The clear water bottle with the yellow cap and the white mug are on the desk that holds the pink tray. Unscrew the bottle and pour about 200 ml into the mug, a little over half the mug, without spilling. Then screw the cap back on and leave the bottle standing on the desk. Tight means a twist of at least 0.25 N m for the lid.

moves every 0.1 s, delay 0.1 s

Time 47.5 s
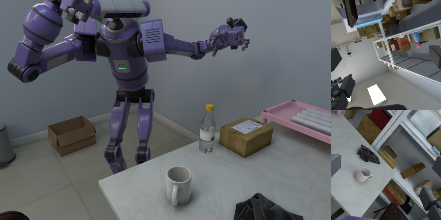C524 R444508457577531445458459419128e349558485 L571542513457534416587489452128e552562623

hold
R503503499 L498501497500501497500
R509509498501500499500 L496502492500502493500
R519517493501499498500 L492504484500505486500
R530525487502498498460 L487506475501509478460
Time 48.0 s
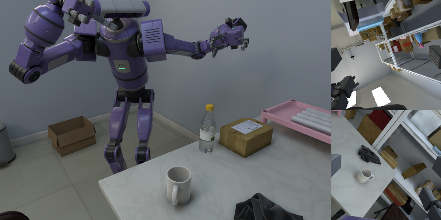C524 R447510456578531445458460419128e350560485 L570543511458537417585483450128e553562622

R536532484502498498500 L484508469501512473460
R538536484502498497500 L484509469501514472460
R538539487502498497500 L485509471501515472500
R537540491502498497500 L485509472501516473500
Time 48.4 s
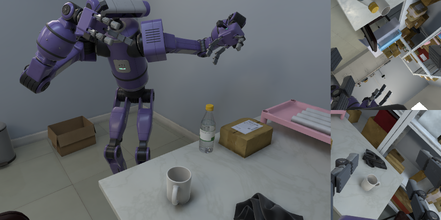C524 R463525450580530449460464416088e359570484 L563546498462555426560454435124e561556614

R535542496503498497500 L485509473502518474460
R534544502503498497500 L486510474503519474460
R532545508502498497500 L487510475503520475500
R529546511503498497500 L488510477503521476500
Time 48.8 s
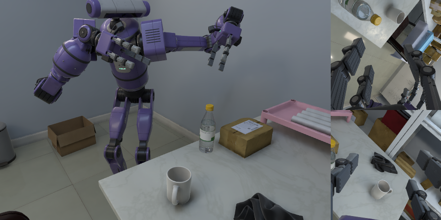C524 R479543449583528452461469413088e368584487 L557551486468572438517440422061e570548600

R527546514503498497500 L489510479504522478500e512476466
R526546517503498497500 L489511480504523479500e509474465
R525546521503497496500 L489511481505524479500
R523545524504497496500 L490511482506525481500
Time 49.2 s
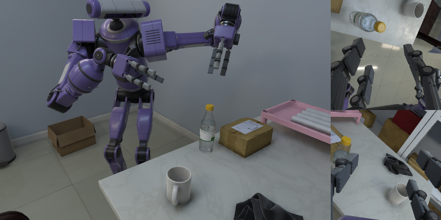C524 R491564456586526456462474411088e374600496 L552555477476585453470447421061e575537585

R524544521505497496500 L492511483506526482500
R527545516505496496500 L492513485507526483500
R530545510505496496500 L493513487507527485500
R531545505505496496500 L493512487508527486500
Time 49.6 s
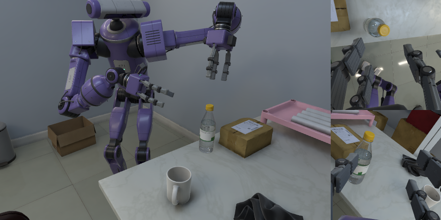C524 R502583464590523462466483408088e379614509 L548561470485594471429469437061e577529568

R532545503506495495500 L494513489509528487500e496483464
R532545502506495495500 L494513490510528488500e494482465
R529542500506495495500 L496512492509527490500
R526538500507495495500 L497512494509524492500
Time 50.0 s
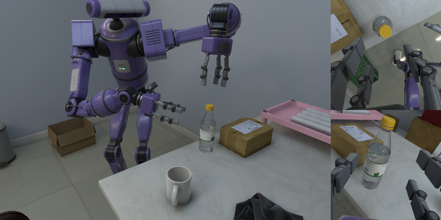C524 R516603466594519471472493404088e384618515 L546566465494599489405491471061e575522552

R519529498505496497500 L498509495507518495500
R511519497 L498505497505512497500
R505509497 L499502500503506499500
hold
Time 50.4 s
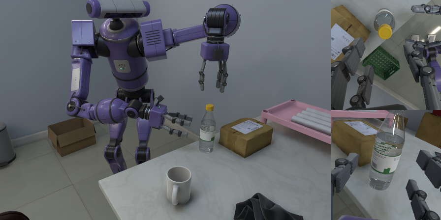C524 R523614465596517476476500403088e387616512 L545569463500600500400500495061e573519542

L500500500
hold
hold
R504501499 L500503500
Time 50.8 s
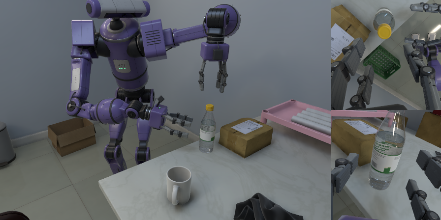C524 R524614465596518476476499403088e388616512 L545569463499600500400499495061e573519542

R510504497 L500509500
R517506495 L500516499
R523509492 L500522499
R527509492 L499524499
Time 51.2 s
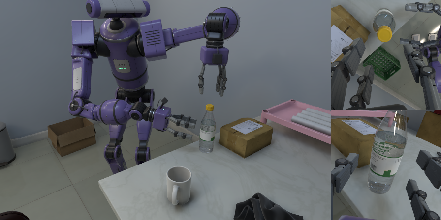C524 R529616463596517476476500403088e392615511 L545574463499600500400499495061e573519542

R528509492501500500492e525488489 L499525499499500500491
R526507492e524487489 L500523499
R523505493e522488491 L500521500500500500500
R518504495e517491495 L499516500
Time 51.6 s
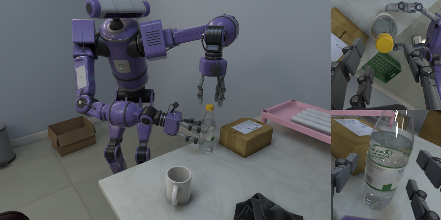C524 R541620460596517477476500403088e402610506 L545585462500600500400500495061e573520542

R511503497500501500466e511494498 L499509500
R505501499e505497499 L500504500500500500470
R502500500e502499500
Re502500500 L500501500
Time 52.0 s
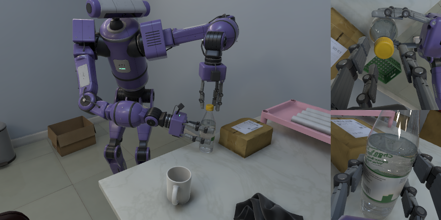C524 R545620459596517476475500403059e408606504 L544589462500600500400500495036e573519541

R501501500
hold
hold
hold
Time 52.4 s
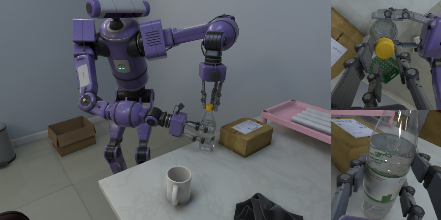C524 R545620459595517476475500403055e408606504 L544589462500600500400500495029e573519541

L499500500500495500500
L499500500500490500500
R501501499500500501500 L498500499500483500500
L497500498500477500500
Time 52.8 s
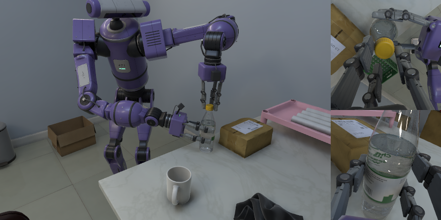C524 R545620459596517477477500403056e407605503 L544589463500600500401500486029e573519541

L497500498499471500500
L496500498499466500500
L496500497500461500500
L496500496500458500500
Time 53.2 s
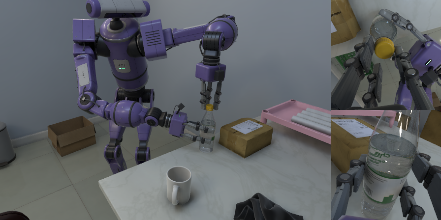C524 R545620459596517477476500403056e407605502 L542589462500600500417500444029e573519541

L496500495500457500500
L497500495500457500500
L498500494500457500500
L499500494500457500500
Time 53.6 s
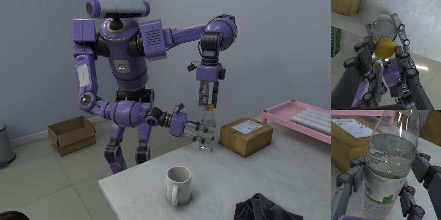C524 R545620459596517476476501403056e408606504 L541589460500600500468500405029e572519538

L500500494500457500500
L500500494500457500500
L501500494500457500500e497496495
L502500495500457500500e498496497
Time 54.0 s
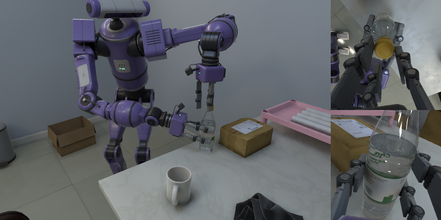C524 R546620459596518476476501403056e408606504 L541589457500600500533500405029e571519536

L503500495500457500500e499500497
L504500496500457501500
L504500496500457501500
L504500497499457500500
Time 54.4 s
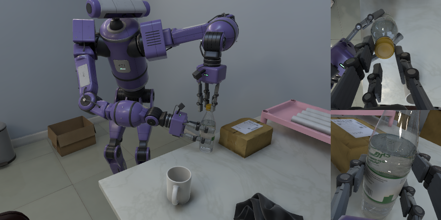C524 R546620459595518476476501403056e408606504 L543588456500600500583500445029e571518534

L505500498499457500500
L506500498500457501500
L506500499500457501500
L505500500499457500500
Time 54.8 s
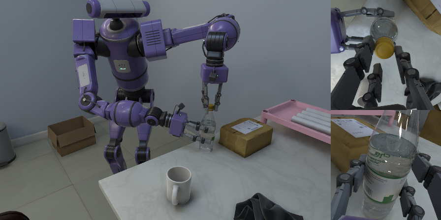C524 R546620459595518476476501403056e408606504 L545588455500600501600500507029e571518534

L505500501499457500500
L505500502499457501500
L505500503499457501500e502499507
L504500503499457500500
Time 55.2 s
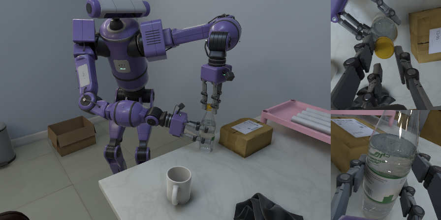C524 R546620459595518476476500403056e408606504 L547588456500600501575500566029e571519536

L503500504499457500500
L502500504499457500500
L502500504499457500500
L501500504499458500500
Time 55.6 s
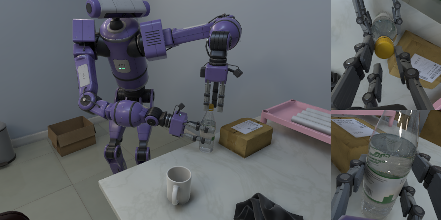C524 R546620459596518476476500403056e408606503 L548588458500600501520499598029e572519538

L500500504499462500500
L500500504499467500500
L500500503499474500500e501499505
L500498502500481500500
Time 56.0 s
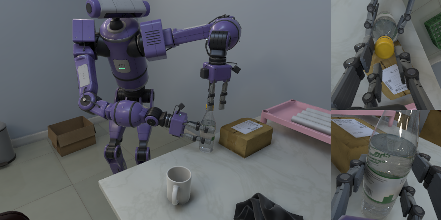C524 R546620459595518476476500403056e408606504 L548588460500600499467500594029e573520540

L500496501501490500500
L500495500
hold
hold
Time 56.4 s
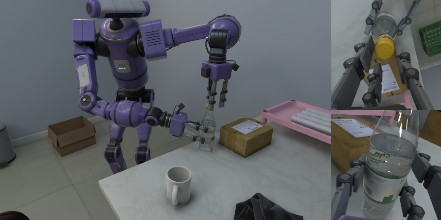C524 R546620459596518476476500403056e408606504 L548586460500600500455500589029e573519541

hold
L500491500
R500500500 L499481498499501500500
R500495500 L494472490494508500500
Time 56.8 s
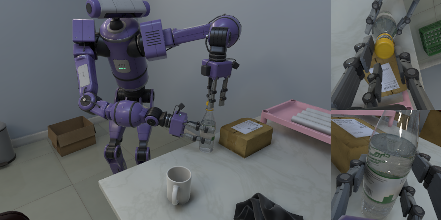C524 R546620459596518476476500403056e408606504 L548584460500600500455500589029e573519541

R500489499501501499500 L486468480488515500500
R499484496506503495500 L477472469486517499500
R496485491510505493500 L470480460486517498500
R493490483512506492500 L466488454486517497500
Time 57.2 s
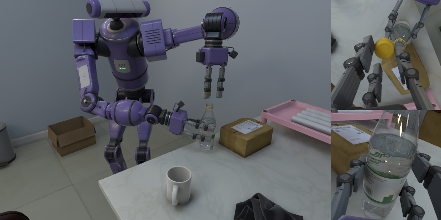C524 R545617458595517475474504404056e408608506 L542572452499599486472514595029e572519539

R490495477513507492500 L465493453486516497500
R489497472514508492500 L465497454487514496500
R488499469514508493500 L465501454487514496500
R486500467514508493500 L464506454485515495500
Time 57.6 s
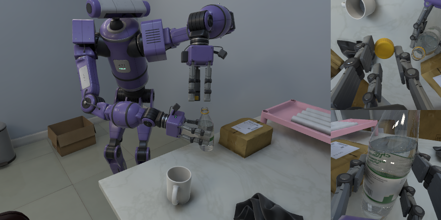C524 R541615447594511467465530411056e409610508 L526569430499594465499535594029e567515527

R486501466514508494500 L466510456484516494500e485497475
R486501467514507494500 L472511464485515493500e489501481
R487501467515506494500 L480510473486514492500
R486503468515506494500 L488506485488511494500
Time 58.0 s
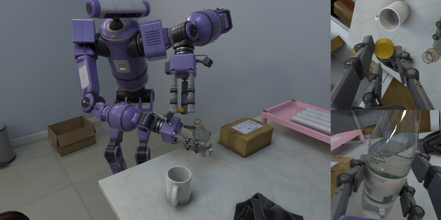C524 R535615432591510459460551424056e409608506 L512572412498585447523552582029e560513516

R487503470515505494500 L496503495492507496500
R489505473515504494500 L500501500
R491504476515503493500
R493506482515502492500
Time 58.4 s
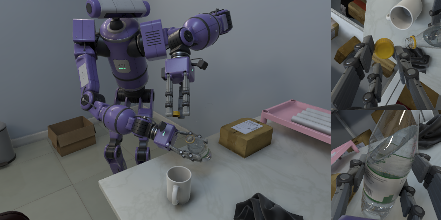C524 R530617420589512456461571441056e411604502 L510573409497579439533559574029e560513515

R495506487513501491500 L500500501
R498505494509500493500
R499503498506500496500
R499501500503501498500
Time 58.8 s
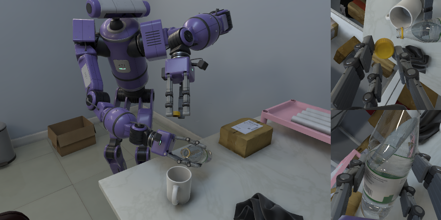C524 R528619415590509457470584454056e417603504 L510573409497579439533558574029e560513515

hold
L500500500
hold
hold
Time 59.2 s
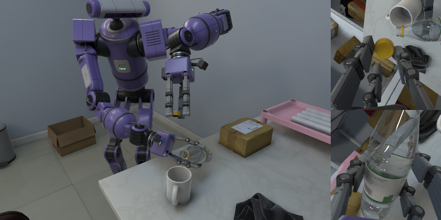C524 R528620415590509457470585456056e417603504 L510573409497579439533558574029e560513515

R501500501503500498500
R502500503505500496500
R502499504508500495500
R502497505510500493500
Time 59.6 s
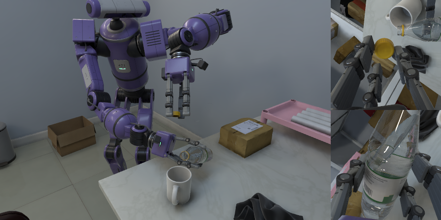C524 R528620416590508457473588461056e418603505 L510574409497579439533558574029e560513515

R502494504512500492500
R502493504513500491500
R502493503510500493500
R501494502507500495500
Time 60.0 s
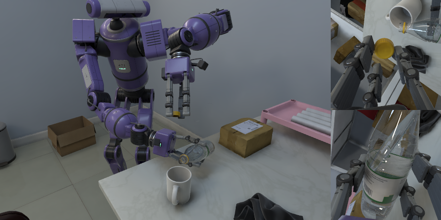C524 R529618417591505459484596477056e417604505 L510573409497579439533558574029e560513515

R501494501506500496500
R500494501505500496500
R500494501505500496500
R500495500505500497500
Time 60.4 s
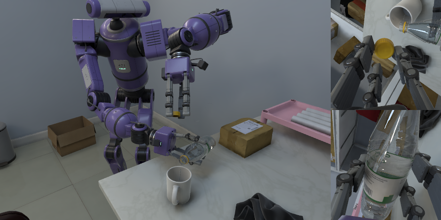C524 R530616418591503459490598486056e417604505 L510574409497579439533558574029e560513515

R500496500503500498500
R500497501502500498500
R500498501
R500498501501500499500
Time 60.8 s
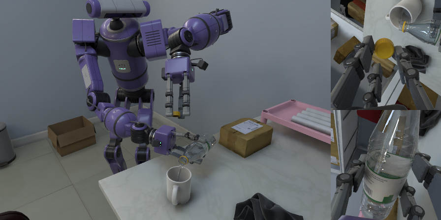C524 R530614418591502459493599490056e417604505 L510574409497579439533558574029e560513515

R500498500501500499500
R500498500
R500498500501500499500
R500498500
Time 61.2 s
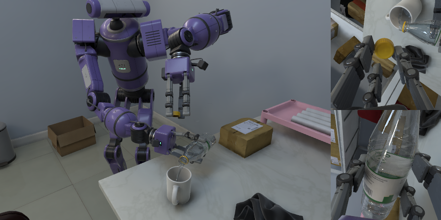C524 R530614418591502459494599491056e417604505 L510574409497579439533558574029e560513515

hold
R500498500501500499500
R500498500
R500498500
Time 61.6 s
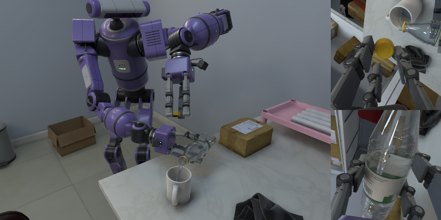C524 R530614418591501459495600493056e417604505 L510573409497579439533558574029e560513515

R500498500501500499500
R500498500
R500498501501500499500
hold
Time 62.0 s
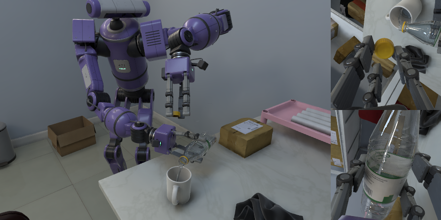C524 R530613418591501459496600494056e417604505 L510573409497579439533558574029e560513515

R500498500501500500500
hold
R500498500501499499500
hold
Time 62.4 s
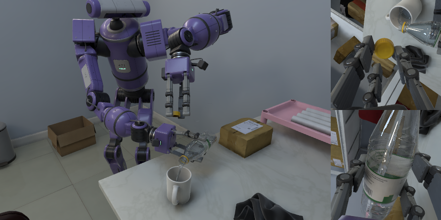C524 R530612418591501459497600495056e416604505 L510573409497579439533558574029e560513515

R500498500501500499500
hold
R499498500501500499500
hold
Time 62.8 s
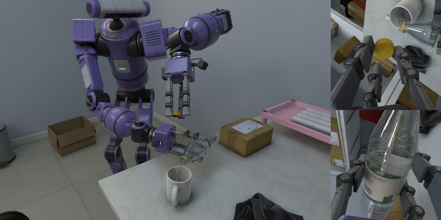C524 R530612418591501459498600496056e417604505 L510573409497579439533558574029e560513515

R500498500501500500500
R500498500501500500500
R500498500501500499500
hold
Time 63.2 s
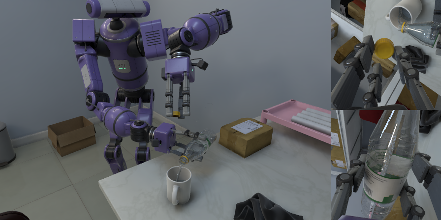C524 R530611418591501460498600498056e416604504 L510573409497579439533558574029e560513515

hold
R500498500501500500500
R500497500502500499500
hold
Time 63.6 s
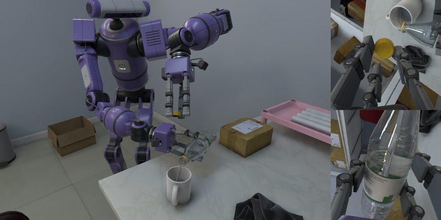C524 R530611418591500460499600499056e416604504 L510573409497579439533558574029e560513515

R500498500501500499500
hold
R500498500501500499500
hold
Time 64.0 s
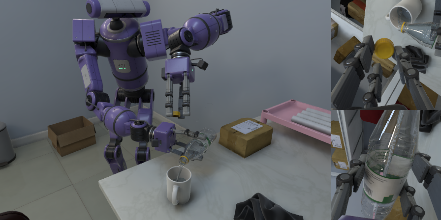C524 R530610418591500460500600501056e416604504 L510573409497579439533558574029e560513515

hold
R500499500
hold
R500501500499500501500
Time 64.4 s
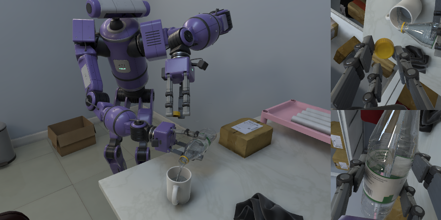C524 R530610418591500460501600502056e416604504 L510573409497579439533558574029e560513515

R500505501496500503500
R500510501491500506500
R500514500488500508500
R499515499486500509500
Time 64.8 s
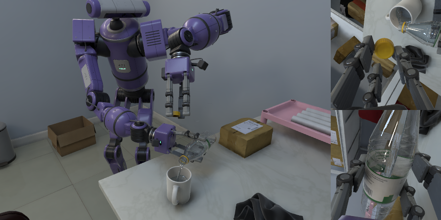C524 R530613418591502459494600492056e416604505 L510573409497579439533558574029e560513515

R499514499485500510500
R498511497485500511500
R497507496485500511500
R496502495485500510500
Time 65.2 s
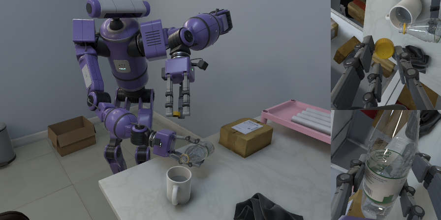C524 R529619417591507459479593470056e417604505 L510573409497579439533558574029e560513515

R497498496485500510500
R500494502485500510500
R503492509485500510500
R507493517484499509500
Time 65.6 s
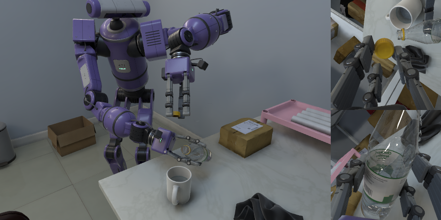C524 R529618417589511456465579449056e414603503 L510574409497579439533558574029e560513515

R509494522484498508500e487500496
R512494528484496507500 L501500502503497502500
R513495533484494507500 L504499505506494504500
R514496536484494507500 L513495517511489506500
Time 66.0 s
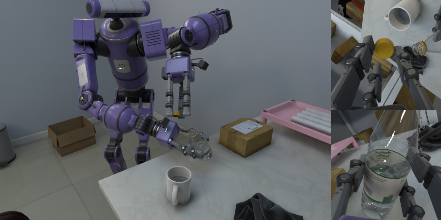C524 R532616425589511456459562433056e409603501 L511574409497580440531557576029e560513515

R515495537484493506500 L524491531515485508500
R515496537484492506500 L531490541516484509500
R515498536485492506500 L535493545515484507500
R514499535485491506500 L536497547514484505500
